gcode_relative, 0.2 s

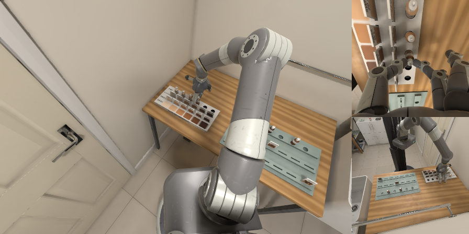R 674 -60 95, 7 -5 -100, 77 -63 9, 10, tips 0 -18 175, 30 95 176, 0 15 178, -30 95 176. Base. Camera 10 150 894, 55 -5 -84, -9 -100 0

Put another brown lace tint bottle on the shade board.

G91 G1 X0.0 Y0.2 Z-8.1 A0.0 B0.0 C0.0 S0.0
